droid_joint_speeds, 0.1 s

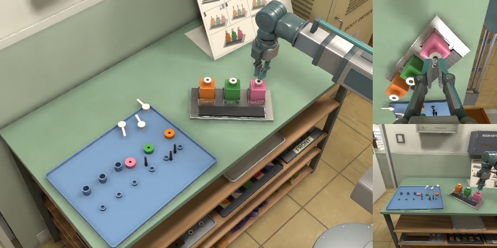R joints -7 96 51 51 0 -96 -82, 605 73 135, 0 0 -100, -100 1 0, 9. Torso joints 612. Base. Camera -8 992 1184, 46 -44 -77, -68 -73 1

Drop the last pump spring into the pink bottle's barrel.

[0.01, -0.02, 0.001, 0.001, 0.04, -0.01, -0.01, 0.94, 0.000, 0.000, 0.000, 0.00]
